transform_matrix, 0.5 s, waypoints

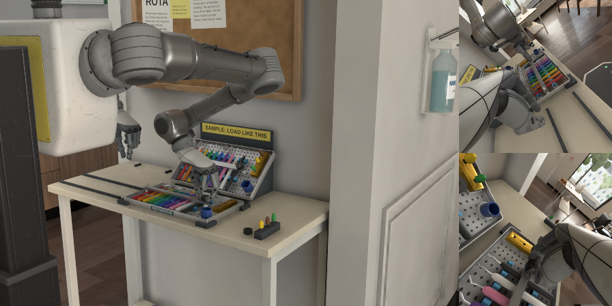R 449 -100 48, 0 0 -100, 4 -100 0, 14, tips 16 34 134, 26 65 135, 10 63 135, -11 46 60. L 469 249 117, 0 0 -100, -2 100 0, 4, tips 16 -35 134, 17 -61 136, 7 -49 68, -11 -47 61. Camera -645 -1021 545, 77 59 -25, 60 -80 -1
right matrix: 0.999 0.044 -0.003 0.449 0.044 -0.999 0.002 -0.100 -0.003 -0.002 -1.000 0.048; gripper: 0.014; thumb: 0.016 0.034 0.134; index: 0.026 0.065 0.135; middle: 0.010 0.063 0.135; ring: -0.011 0.046 0.060
left matrix: -1.000 -0.020 -0.001 0.469 -0.020 1.000 -0.001 0.249 0.001 -0.001 -1.000 0.117; gripper: 0.004; thumb: 0.016 -0.035 0.134; index: 0.017 -0.061 0.136; middle: 0.007 -0.049 0.068; ring: -0.011 -0.047 0.061

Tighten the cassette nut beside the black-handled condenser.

right matrix: 0.520 -0.854 -0.004 0.453 -0.854 -0.520 0.000 -0.101 -0.002 0.003 -1.000 0.048; gripper: 0.000; thumb: 0.023 0.074 0.115; index: 0.023 0.048 0.128; middle: 0.006 0.045 0.125; ring: -0.011 0.046 0.061
left matrix: -1.000 -0.019 -0.002 0.469 -0.019 1.000 0.000 0.249 0.002 0.000 -1.000 0.117; index: 0.017 -0.060 0.136
